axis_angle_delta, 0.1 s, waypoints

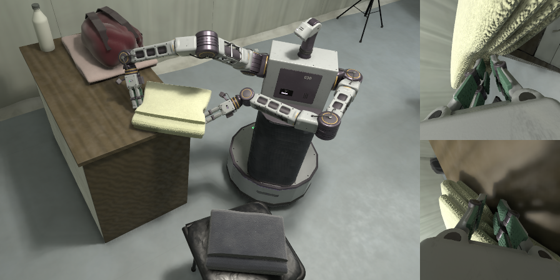R 383 -762 803, 49 35 -80, -84 -6 -54, 26. L 366 -420 784, 47 -79 -40, -71 -6 -70, 14. Camera 1644 -220 2000, -68 -9 -73, -21 98 8

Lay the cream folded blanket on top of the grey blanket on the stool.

right position: 0.0 0.6 2.9; rotation: 0.32 -0.13 0.94 1.1; gripper: 2.7
left position: 0.0 -0.5 3.1; rotation: -0.18 0.80 -0.57 0.4; gripper: 1.4
